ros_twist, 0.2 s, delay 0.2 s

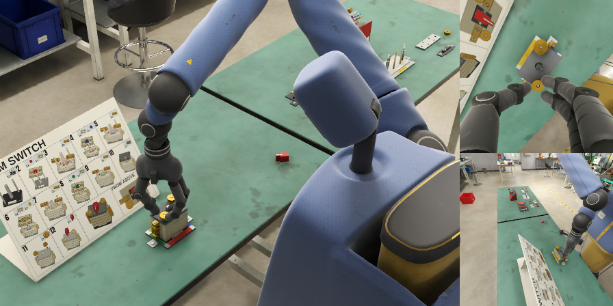R 516 131 113, -1 0 -100, -81 -59 1, 16, tips 0 -20 176, 15 18 178, -15 19 178. Base. Camera -477 835 1236, 57 -54 -62, -69 -73 0

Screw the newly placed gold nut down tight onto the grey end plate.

twist: {linear: {x: 0.000, y: 0.000, z: 0.000}, angular: {x: 0.00, y: 0.00, z: 0.00}}
gripper: {position: 0.002}
thumb: {thumb_x: 0.000, thumb_y: 0.011, thumb_z: -0.004}
index: {index_x: 0.000, index_y: -0.016, index_z: -0.007}
middle: {middle_x: 0.000, middle_y: -0.015, middle_z: -0.006}
cmd_vel: {linear: {x: 0.000, y: 0.000}, angular: {z: 0.00}}
